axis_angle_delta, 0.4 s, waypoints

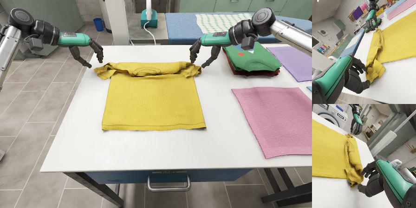R 639 -168 946, 10 21 -97, 45 86 24, 29, tips 15 25 124, 21 69 125, 4 69 125, -13 70 122, -28 71 109. L 639 239 946, 12 -21 -97, -46 85 -24, 30, tips 15 -25 124, 21 -69 125, 4 -69 125, -13 -70 122, -28 -72 110. Base. Head 0 42. Camera 141 0 1282, 65 0 -76, 0 -100 0

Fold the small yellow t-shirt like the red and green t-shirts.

right position: -0.5 0.3 3.9; rotation: 0.00 -0.05 -1.00 4.1; gripper: 4.2; thumb: 0.0 -0.8 0.0; index: 0.0 0.7 0.0; middle: 0.0 0.7 0.0; ring: 0.0 0.7 0.0; little: 0.0 0.7 0.0
left position: -0.5 -0.3 4.0; rotation: 0.01 0.00 1.00 3.9; gripper: 4.2; thumb: 0.0 0.8 0.1; index: 0.0 -0.6 0.0; middle: 0.0 -0.6 0.0; ring: 0.1 -0.7 0.0; little: 0.0 -0.6 0.0
base: 0.0 0.0 0.0
